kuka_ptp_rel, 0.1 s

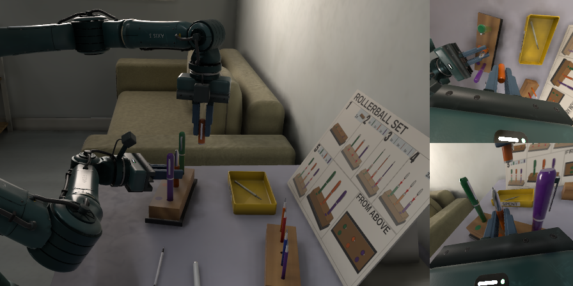R joints 54 5 -94 90 -26 -76 -88, 526 98 81, 96 18 -20, 19 -98 2, 13. L joints 93 12 -85 57 -90 97 -67, 580 76 193, -1 0 -100, 93 -37 -1, 15. Torso joints 325. Base. Camera 353 -808 548, 26 88 -39, 96 -26 5

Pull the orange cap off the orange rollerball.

R: PTP_REL {A1 0.00, A2 -0.05, A3 -0.01, A4 -0.04, A5 0.00, A6 -0.01, A7 -0.02}
R: GRIP(0.0)
L: PTP_REL {A1 -1.88, A2 -1.38, A3 -0.70, A4 -2.85, A5 -0.86, A6 -2.07, A7 -1.51}
L: GRIP(0.0)
